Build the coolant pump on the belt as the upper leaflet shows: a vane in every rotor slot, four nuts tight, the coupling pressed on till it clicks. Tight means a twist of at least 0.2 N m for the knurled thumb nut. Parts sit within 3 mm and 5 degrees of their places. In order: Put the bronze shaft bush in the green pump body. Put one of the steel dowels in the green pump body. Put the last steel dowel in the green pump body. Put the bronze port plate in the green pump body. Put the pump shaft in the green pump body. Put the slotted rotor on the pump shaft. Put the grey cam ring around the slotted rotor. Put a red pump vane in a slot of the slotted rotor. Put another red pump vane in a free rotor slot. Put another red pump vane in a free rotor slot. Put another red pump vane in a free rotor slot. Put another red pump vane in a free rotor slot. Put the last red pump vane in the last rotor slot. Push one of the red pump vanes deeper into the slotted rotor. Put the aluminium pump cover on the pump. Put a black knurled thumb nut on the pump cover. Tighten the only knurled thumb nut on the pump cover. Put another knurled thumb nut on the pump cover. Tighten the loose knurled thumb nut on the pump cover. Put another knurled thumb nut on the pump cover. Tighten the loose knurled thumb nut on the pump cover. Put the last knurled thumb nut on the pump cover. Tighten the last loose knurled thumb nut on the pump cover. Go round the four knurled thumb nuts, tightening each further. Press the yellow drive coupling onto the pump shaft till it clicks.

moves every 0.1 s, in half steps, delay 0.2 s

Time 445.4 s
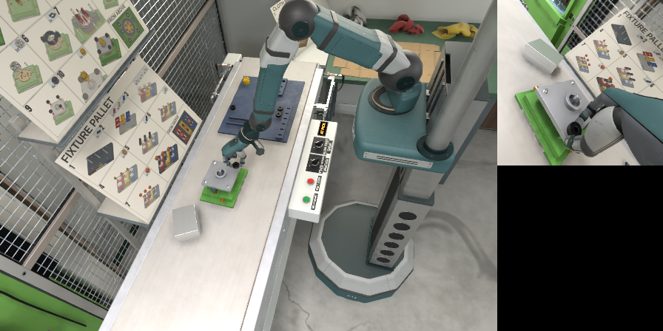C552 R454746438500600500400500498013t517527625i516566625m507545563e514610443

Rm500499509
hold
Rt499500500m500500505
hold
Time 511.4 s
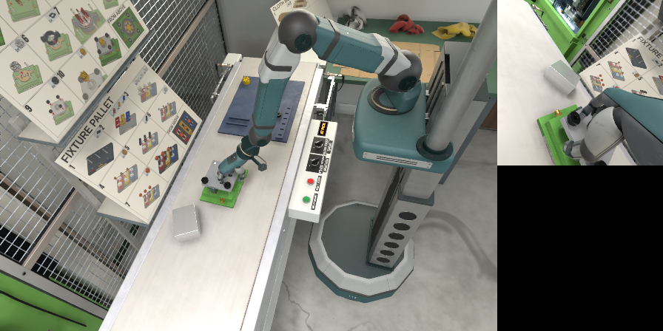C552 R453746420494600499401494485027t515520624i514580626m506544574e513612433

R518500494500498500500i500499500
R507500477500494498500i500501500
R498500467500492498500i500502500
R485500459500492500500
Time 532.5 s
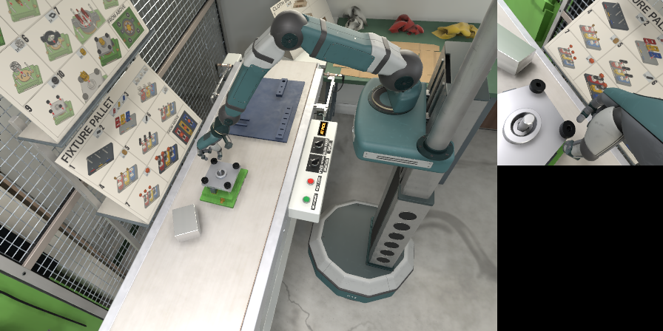C552 R430746447505600500400505504023t515520625i515573625m507544574e508620448

R463500465t504505499
R460500476500496502500t503510499
R468500497500500502500t501510499
R483500512500502500500t500503500
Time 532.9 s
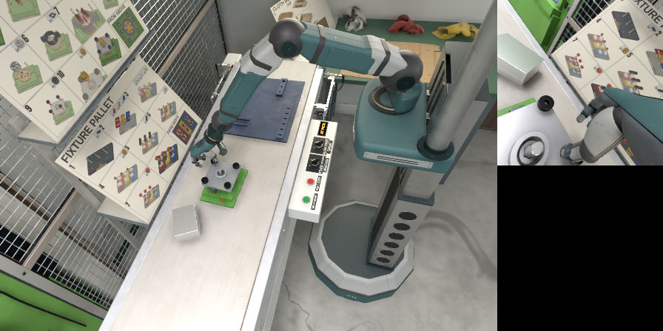C552 R424746440505600500400505499027t516517625i515573625m507544574e507623444

R498498526500504500500t499499500
R512500536500506500500
R523500542500508500500
R533500545500508500500t495495501
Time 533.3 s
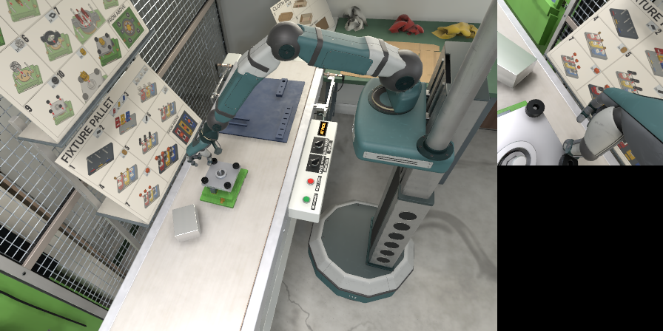C552 R422746443505600500400505502019t519524624i515573625m507544574e506625446

R543502537500506500500t493489502
R544504523t493483503
R533502501t497485501
R517502488t500498500
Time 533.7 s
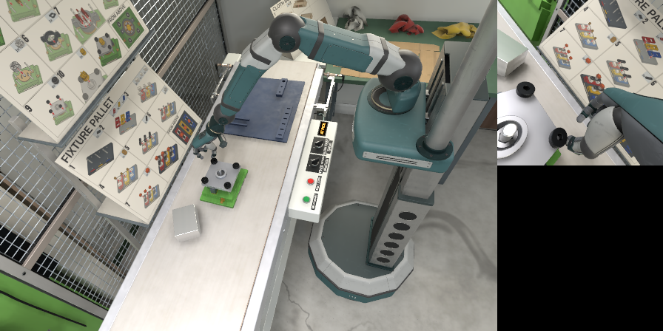C552 R428746451505600500400505506023t514521625i515573625m507544574e508621449

R502502474500496498500t502503500
R490500465500492500500
R477498458500492500500
R471500458500492500500
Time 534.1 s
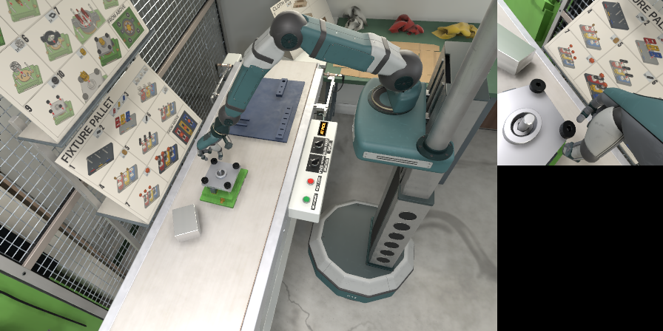C552 R430746446505600500400505503025t514519625i515573625m507544574e508621447

R463500467500494500500t502505499
R460498478t502509499
R470500497t500509499
R483500510500502500500t500503499
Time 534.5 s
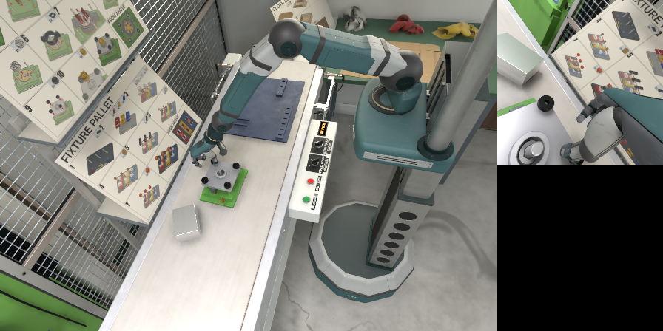C552 R423746439505600500400505499025t516519625i515573625m507544574e506625444

R498498526500504502500t499500500
R510500537500506500500t499498500
R523500542500508500500
R535502543500508500500t496495501
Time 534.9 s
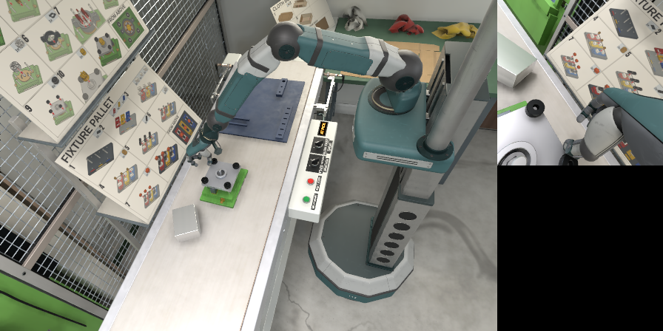C552 R421746444505600500400505502019t519525624i515573625m507544574e506625446

R543502537500506500500t494489502
R544504523t494483503
R533502501t497485501
R517502488500498500500t500498500
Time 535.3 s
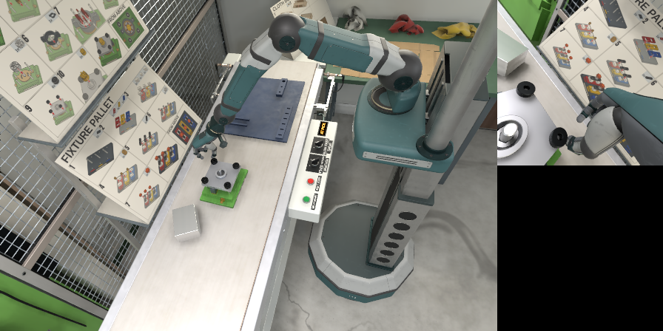C552 R429746451505600500400505506023t514521625i515573625m507544574e508622449

R502502474500496498500t502503500
R490500465500492500500
R477498458500492500500
R469500458500492500500
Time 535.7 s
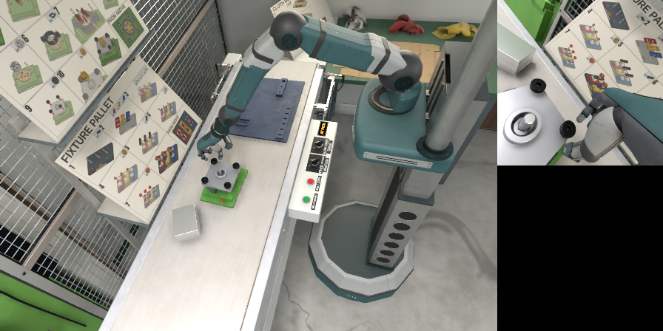C552 R430746446505600500400505503025t514519625i515573625m507544574e508621447

R461500466t502505499
R462498479500496500500t502509499
R470500497500500500500t500508499
R483500510t499502500
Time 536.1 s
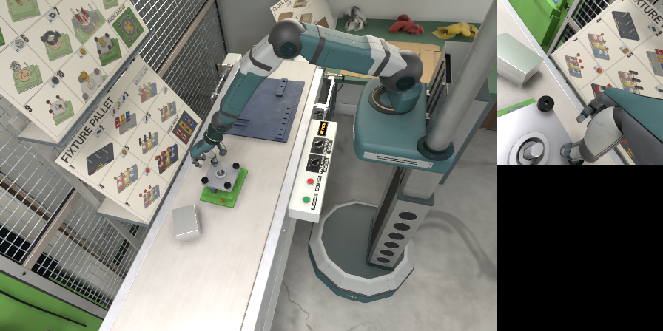C552 R423746439505600500400505499024t516519624i515573625m507544574e506625444

R498498526500506502500t499499500
R512500538500508500500
R523500542500508500500
R535502543500506500500
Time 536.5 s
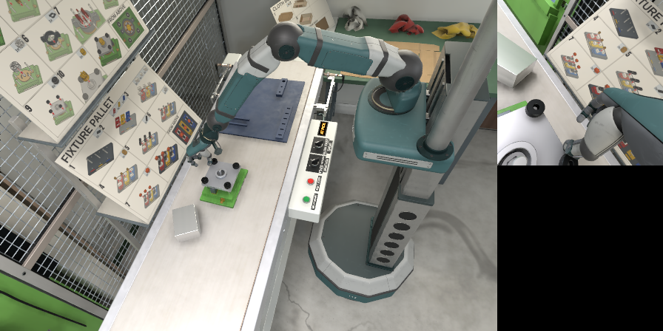C552 R421746444505600500400505502019t519524624i515573625m507544574e506626446

R543502537500506500500t493489501
R544504523t493483503
R533502501t496484502
R517500488500498498500t500497500
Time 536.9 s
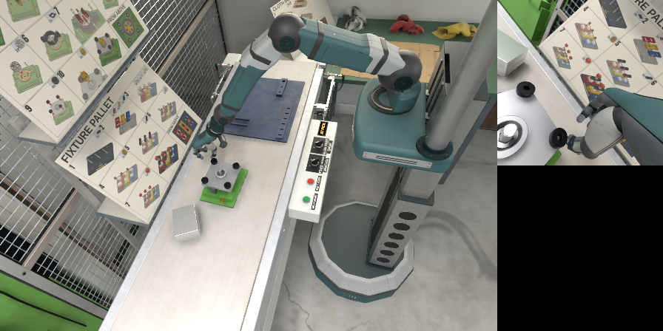C552 R429746451505600499400505507022t514521624i515573625m507544574e508622449

R502502474500494498500t502502500
R490500465500492500500t502504500
R477498458500492500500
R469500458500492500500t501502500
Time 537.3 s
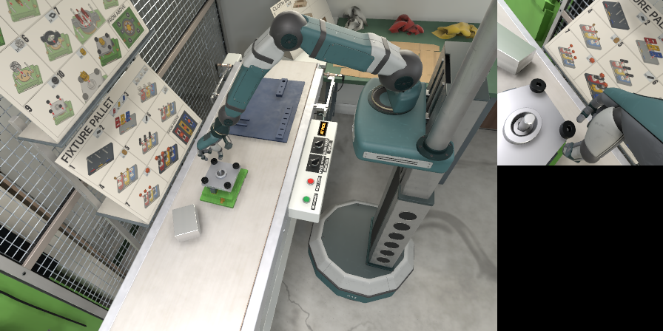C552 R430746446505600500400505503025t514518625i515573625m507544574e508621447

R463500467
R462498479500496502500t503509499
R470500497500500500500t500509499
R483498510500502500500t500503500
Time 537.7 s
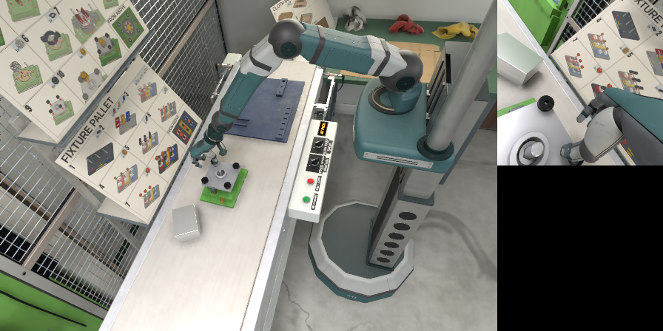C552 R424746440505600500400505500027t516517625i515573625m507544574e506624444

R498498526500504500500t499500500
R510500537500506500500t499498500
R523500542500508500500
R535502543500508500500
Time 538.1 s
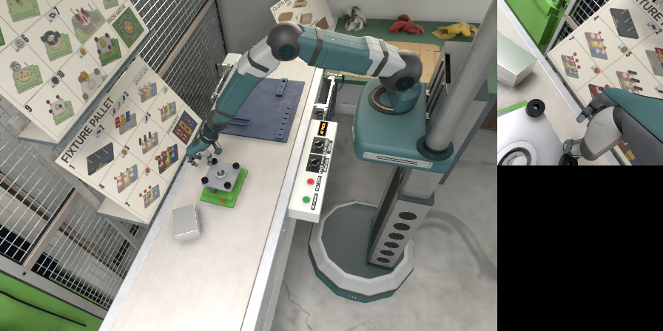C552 R422746444505600500400505502019t519524624i515573625m507544574e506626446

R543502537500506500500t492490502
R545506527t490483503
R538504505t490477504
R518498486500498500500t498492500
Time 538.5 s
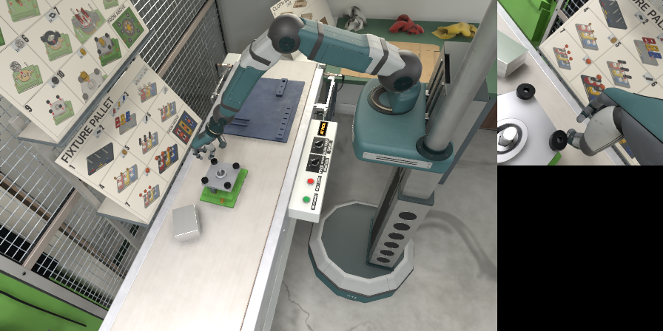C552 R428746451505600500400505507019t515524624i515573625m507544574e507622449

R501502471500494500500t502501500
R488500464500492500500t503504500
R478500460500492500500
R471500458500494500500t501502500
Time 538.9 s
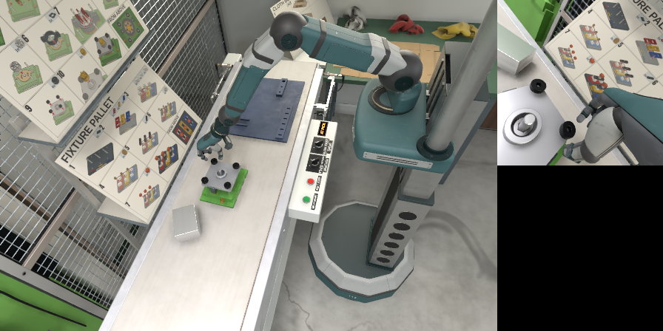C552 R429746446505600500400505503026t514518625i515573625m507544574e508621447

R463500465500494500500t503506499
R460498476t503510499
R476500490500498500500t501510499
R493498496t500502500
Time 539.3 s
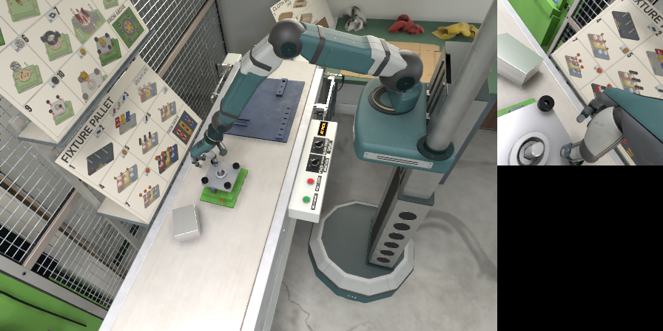C552 R424746440505600500400505499027t516517625i515573625m507544574e506624444

Rt499499500
hold
hold
hold
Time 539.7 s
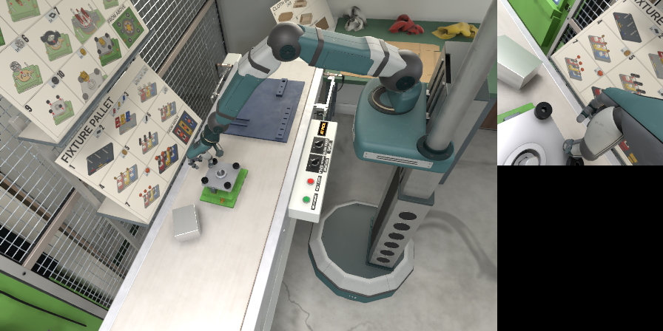C552 R422746439505600500400505499023t515521624i515573625m507544574e506625443

R494500509500502500500
R492500517
R498500528500504500500
R512500538500506500500
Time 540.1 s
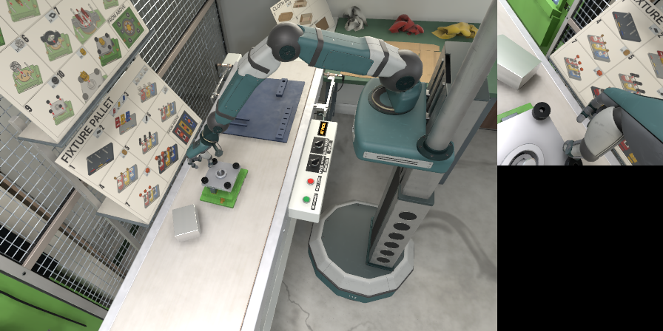C552 R421746440505600500400505500023t515520624i515573625m507544574e505626444

R525500543500508500500
R535502543500508500500t495496501
R540504538500506500500t490490501
R543506526500504498500t488483503
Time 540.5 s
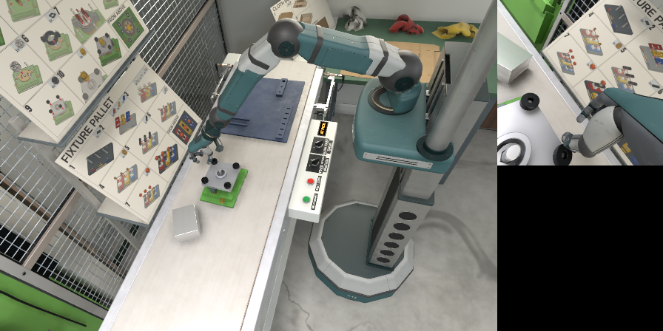C552 R423746446505600500400505504013t524531622i515573625m507544574e506625447

R537504507500500498500t489477503
R520498486t498492501
R503502470500494498500t502501500
R488500462500492500500t504504500
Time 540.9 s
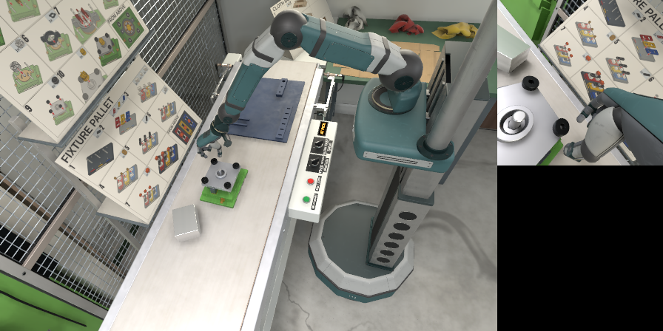C552 R430746450505600500400505507027t511516625i515573625m507544574e508621449

R477500460500492500500t503504500
R470500460500492500500
R463498465500494500500t503506499
R460498476t503510499
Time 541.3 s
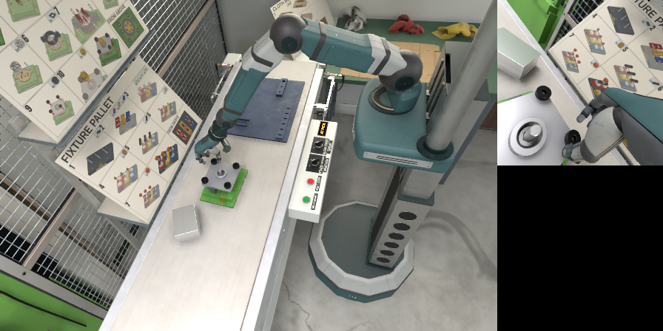C552 R427746442506600500400506501031t513512625i515573625m507544574e507623445

R476500490500498500500t500509499
R493500496t499502500
Rt499499500
hold
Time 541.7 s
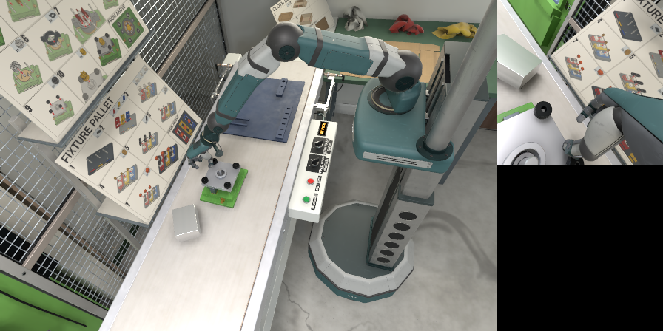C552 R422746439506600500400506499021t516522624i515573625m507544574e506626443

hold
hold
R500490500
R500478500
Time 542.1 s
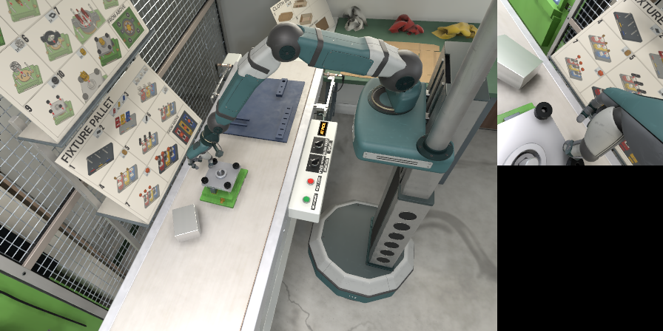C552 R422746439506600500400506499023t515520624i515573625m507544574e506626443

R500462500
R502452500
R502444500
R500444500
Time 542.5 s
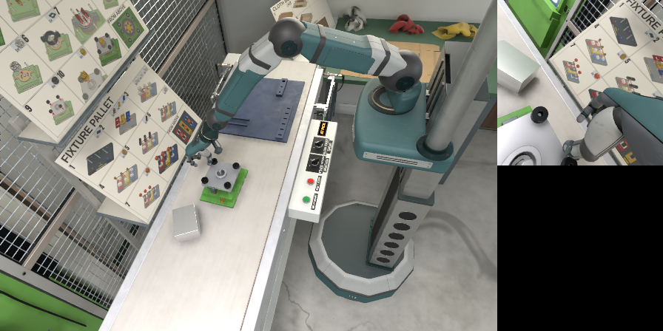C552 R422739439505600500400505499023t515520624i515573625m507544574e508621443

R500464500
hold
hold
hold
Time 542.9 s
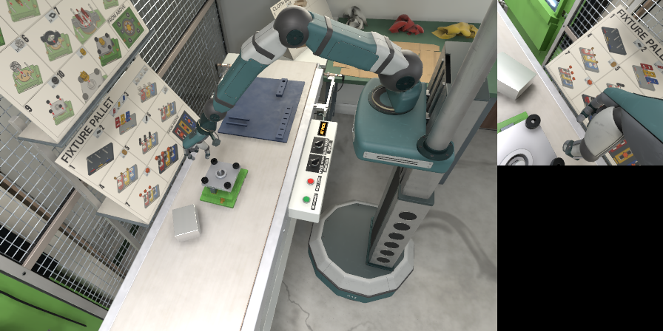C552 R422732439505600500400505499023t515520624i515573625m507544574e511616443

Rt500499500i500502501m500500501
Rt500492502i501510502m499501512
Rt500481502i504519502m498514535
Rt500473499i507526499m499537546
Rt500476497i506519498m501557537
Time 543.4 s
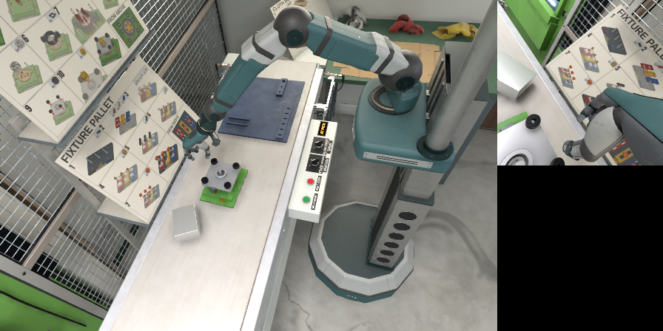C552 R422732439505600500400505499031t515516625i516580627m506543581e511616443

Ri505513497m502549517
Rm501529503
Rm500511499
hold
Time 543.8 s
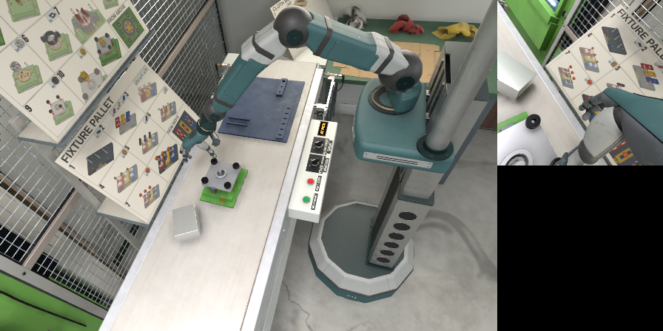C552 R422732439505600500400505499096t515490623i523604625m506600626e511616443

Rt500499500m500502500
hold
hold
R513500499504494501500t500505501i500497501m500497500
R529502499508488502500t500512501i500484501m500488500
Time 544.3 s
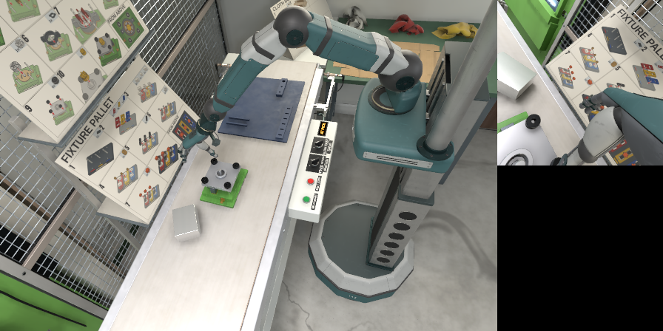C552 R422732439505600500400505499096t515488623i524606624m506607625e511616443

R548504497511482505500t500512501m500488500
R561506494515476506500t500513500i500488500m500488500
R569508494517472506500t500512500i500489500m500488500
R571508494518472504500t500513500i500488500m500488500
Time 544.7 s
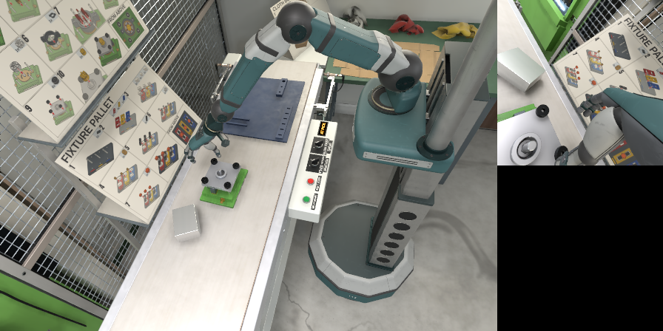C552 R431733438502600508401503487076t515501624i524590625m506594625e513611443

R575510495517472506500t500513500i500488500m500488500
R576514493517474508500t500512500i500488500m500488500
R573530494517476508500t500510500i500495500m500488500
R563544494515478508500t500502500i500495500m500495500
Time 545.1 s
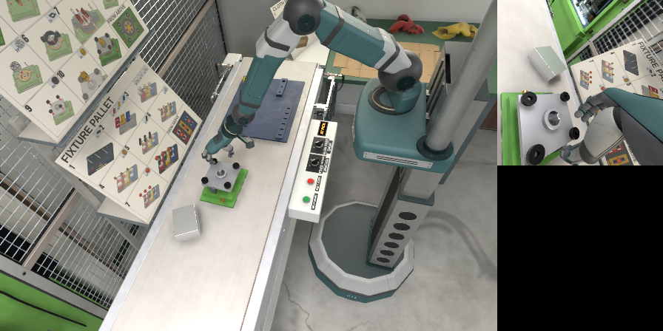C552 R446735438494598521405501468046t515516624i524576625m506579625e518605441

R540552497t500502500m500495500
R515548499t500499500i500499500m500499500
R502532500500500500500t500504499i500498499m500497499
Rt500503500i500499500m500499500
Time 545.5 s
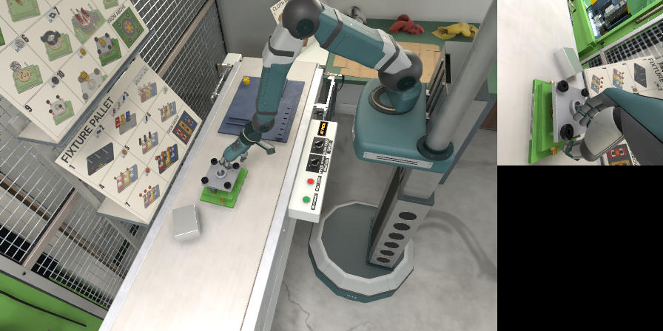C552 R454744437488596526409500459036t515520624i524571625m506572625e514610440

Rt500504500i500498500m500498500
Rt501508499i500496500m500496499
Rt500503500i500498500m500498500
Rt500503500i500496500m500496500
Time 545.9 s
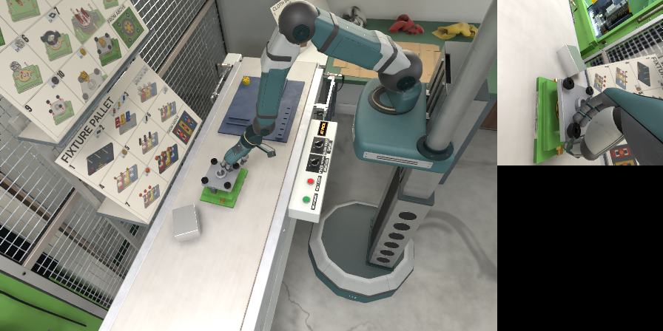C552 R455746437488596527409500459031t515524624i524569625m506570625e514611440

Rt499502501i500496501m500497501
Ri500496500m500496500
Rt500504500i500495500m500495500
Rt500500499i500499500m500495500
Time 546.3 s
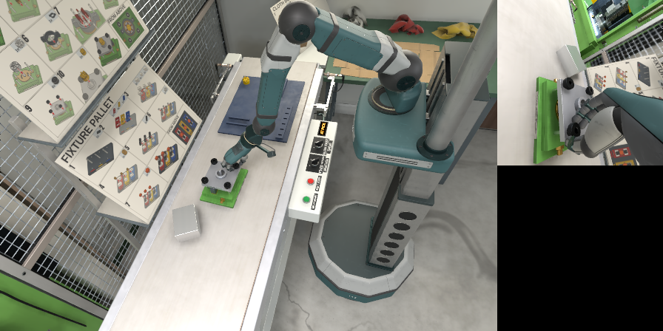C552 R454746437488596526409500459021t515528625i524564626m506565625e514611440

Rt501515496i499492498m500494498
Rt503529489i498485495m500488494
Rt505540481i497479491m499483490
hold
Ri496479491m499482491
Rt504538481m500484493
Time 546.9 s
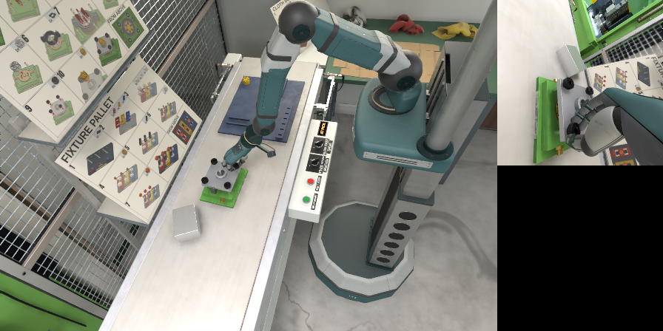C552 R454746437488596526409500459015t516531624i525562625m505561624e514611440

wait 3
R498500501493510496500
R497500503485520492500
R495500503481526492500
R497500503479528493500
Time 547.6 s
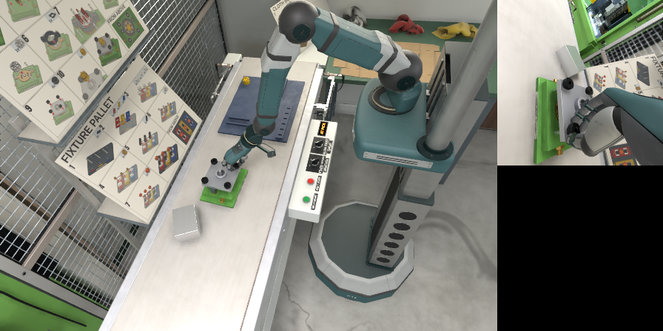C552 R454746437490597524407499463015t515531624i525562625m504561624e514611441

R497500505479530495500
R497500505481530495500
R499500506480530497500
R498500508480530497500
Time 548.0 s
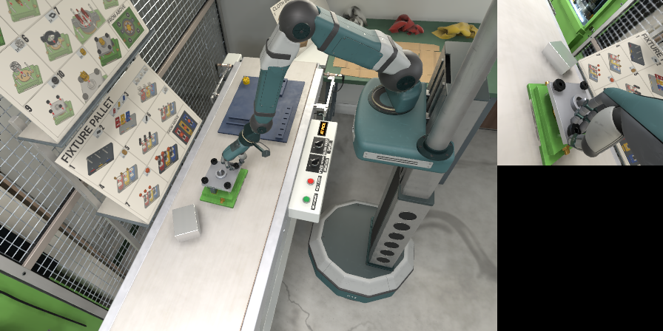C552 R454746437498599511402500482015t512531624i525561625m504562624e514610442

R498500508480530499500t511538481
R499498506480530499500
R498500508479530501500
R500500508479530501500
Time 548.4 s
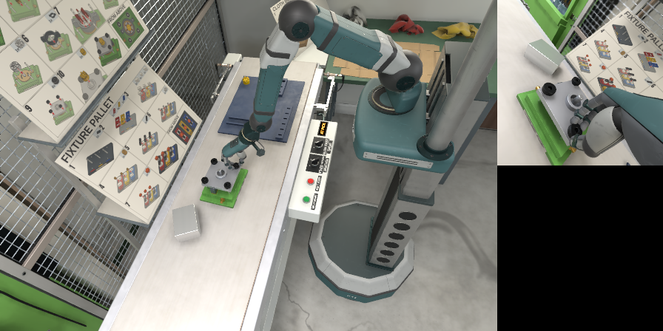C552 R454746437500600498400500500014t509532623i525560625m504563624e514611443

R500500508479530503500t516537481i495480491
R500500508481528504500
R501500506487518503500t518537482m501481491
hold
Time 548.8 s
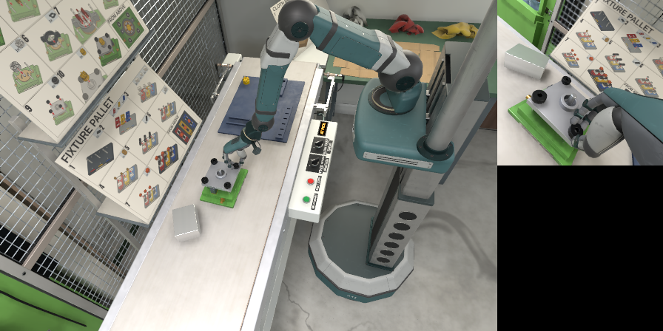C552 R454746437497599484402500521013t506533623i526559625m504563625e513611444

R499500504t519536482i493480491
Rt520536481
Rt516528489i493484493m500485493
Rt506510497i497496498m500495498
Rt499499500i500502500m500501500
